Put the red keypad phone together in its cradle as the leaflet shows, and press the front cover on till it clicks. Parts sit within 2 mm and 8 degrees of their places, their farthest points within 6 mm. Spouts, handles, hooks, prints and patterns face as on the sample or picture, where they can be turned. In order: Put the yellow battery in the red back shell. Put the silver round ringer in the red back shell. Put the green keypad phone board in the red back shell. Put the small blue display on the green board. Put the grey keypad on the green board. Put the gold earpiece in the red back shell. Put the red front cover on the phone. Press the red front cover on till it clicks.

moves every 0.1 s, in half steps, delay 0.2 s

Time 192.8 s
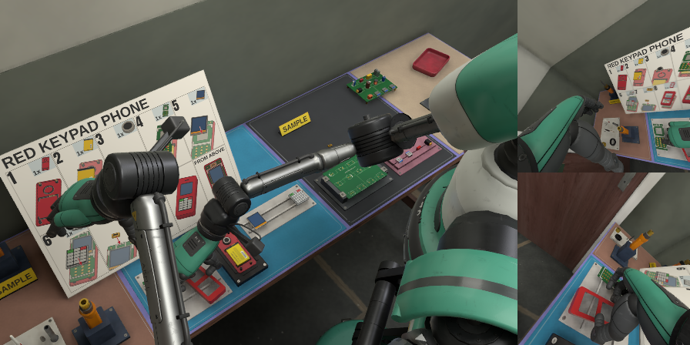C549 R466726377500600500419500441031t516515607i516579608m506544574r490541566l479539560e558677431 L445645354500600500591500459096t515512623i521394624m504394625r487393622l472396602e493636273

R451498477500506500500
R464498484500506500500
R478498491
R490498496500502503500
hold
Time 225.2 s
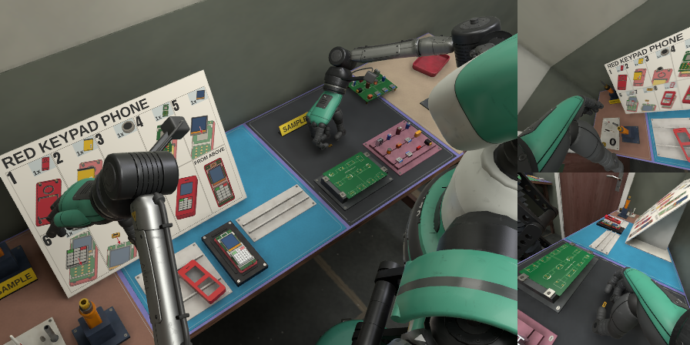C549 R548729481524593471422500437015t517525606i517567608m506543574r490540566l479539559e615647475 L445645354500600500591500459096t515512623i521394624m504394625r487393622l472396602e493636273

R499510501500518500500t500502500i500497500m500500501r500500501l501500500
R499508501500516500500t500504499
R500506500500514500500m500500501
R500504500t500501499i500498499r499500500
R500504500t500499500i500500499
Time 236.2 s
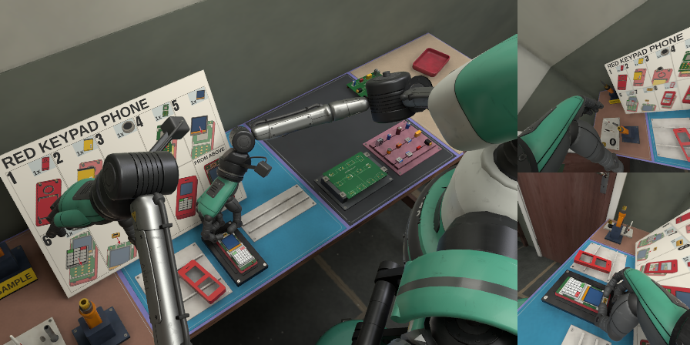C549 R482727407521593469418499442004t517533606i518560608m507545565r490542557l479541552e570668456 L445645354500600500591500459096t515512623i521394624m504394625r487393622l472396602e493636273

Ri500501500m500500501r500499502l500499501
hold
R500498500t500494501i499506501m500499503r500500503l500499503
R500496500t499488500i498511501m500499505r500500504l500499504
R500494500t498484501i498516500m500500506l501499503
R500494500m500500505r500501503l501499503
R500492500m499500504r500500502l501500502
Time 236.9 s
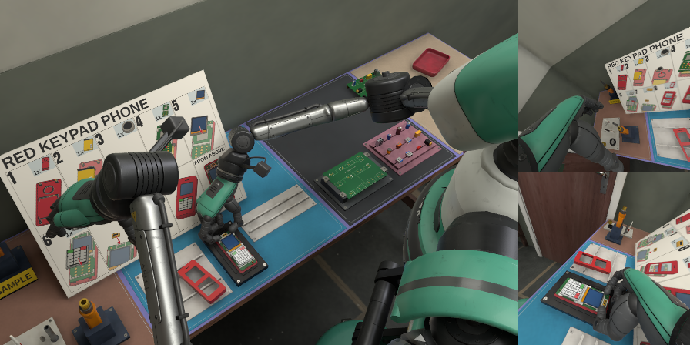C549 R482726407521593469418499442020t516522607i517571608m507544570r490541562l478539556e570667456 L445646354500600500591500459096t515512623i521394624m504394625r487393622l472396602e493636273

R500492500i500503500r500500502
R500494500l500500502
Rr500500502
hold
Rr500499501
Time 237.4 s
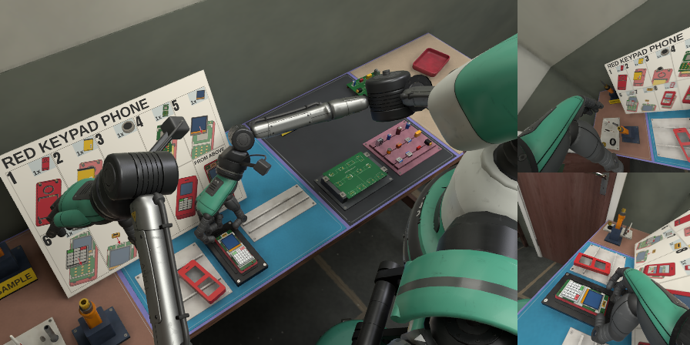C549 R482725407521593469418499442030t515516607i516578607m506544574r490541565l478539559e570667456 L445645354500600500591500459096t515512623i521394624m504394625r487393622l472396602e493636273

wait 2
R500490497504500504500
R498482490507498507500
R493482472510496506500
R487488454510494506500
R479492436512494508500
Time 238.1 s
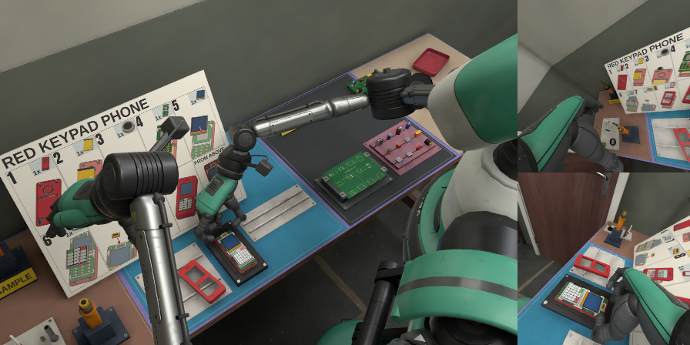C549 R481722404518595474419499441030t515516607i516579607m506544574r490540566l478539559e570666457 L445645354500600500591500459096t515512623i521394624m504394625r487393622l472396602e493636273

R477496426512496508500
R476498422512496511500
R477500423512494511500
R482506439510494509500e467498471
R488510460510496509500
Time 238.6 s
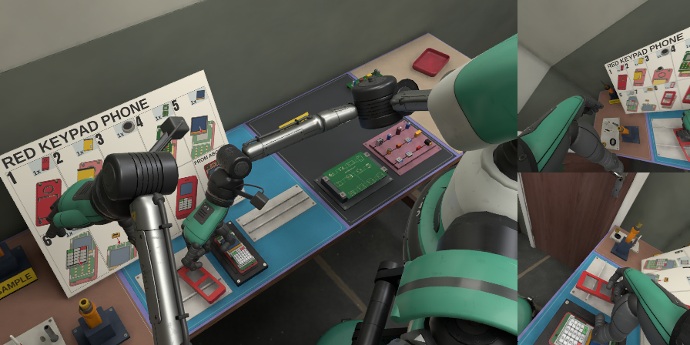C549 R475722385512598485422500437030t515516607i516579607m506544574r490540566l478539559e560667449 L445646354500600500591500459096t515512623i521394624m504394625r487393622l472396602e493636273

R496508480507498507500
R501506493504498504500
hold
hold
hold
